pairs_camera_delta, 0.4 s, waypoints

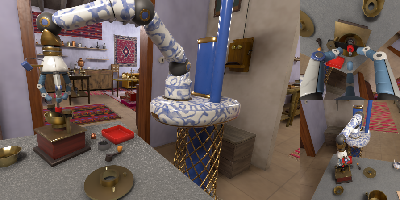R -345 -10 593, -1 98 21, -59 -18 79, 40, tips 0 -28 147, 24 14 147, -24 14 147. Base. Camera 1140, 4 -98 -22

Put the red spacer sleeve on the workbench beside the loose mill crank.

position x=-1 y=+18 z=+4 rotation rx=-0.1 ry=+0.2 rz=+0.6 grip=+1 thumb thumb_x=+0 thumb_y=+0 thumb_z=+0 index index_x=+0 index_y=+0 index_z=-1 middle middle_x=+0 middle_y=-1 middle_z=+0 | base forward=+0 left=+0 turn_left=+0.0
